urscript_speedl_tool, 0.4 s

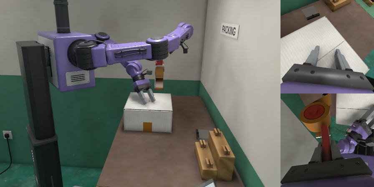R 111 228 1359, -61 70 38, -8 42 -91, 26. L 52 453 1201, 41 76 -50, -77 0 -64, 50. Base. Camera 601, 0 32 95, 100 -1 0

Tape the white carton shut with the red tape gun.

speedl(in_tool([-0.008, -0.109, 0.132, -0.41, 0.00, 0.32]), a=5) # right
rq_move(211) # right
speedl(in_tool([0.000, 0.000, 0.000, 0.00, 0.00, 0.00]), a=5) # left
rq_move(120) # left
set_base([0.000, 0.000, 0.000])
